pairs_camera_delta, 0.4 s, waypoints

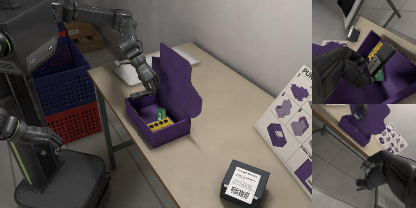R -334 143 910, 12 77 62, 91 -33 24, 26, tips 13 20 104, 18 59 106, 4 58 105, -11 59 102, -23 61 92. L -26 -54 1184, 25 72 65, -47 -49 73, 29, tips 13 -13 104, 18 -55 107, 3 -55 106, -11 -47 102, -23 -48 92. Base. Camera 802, -3 -80 -60

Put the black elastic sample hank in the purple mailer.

R: position x=+0 y=+0 z=+0 grip=-1 thumb thumb_x=+0 thumb_y=+1 thumb_z=+0 index index_x=+0 index_y=-1 index_z=+0 middle middle_x=+0 middle_y=+0 middle_z=+0 ring ring_x=+0 ring_y=+0 ring_z=+0 little little_x=+0 little_y=-1 little_z=+0 | L: position x=+66 y=+67 z=-72 rotation rx=-0.4 ry=+0.3 rz=-0.3 grip=-14 thumb thumb_x=+2 thumb_y=-24 thumb_z=-6 index index_x=-1 index_y=+17 index_z=-6 middle middle_x=+0 middle_y=+6 middle_z=-2 little little_x=+0 little_y=+0 little_z=+0 | base forward=+0 left=+0 turn_left=+0.0
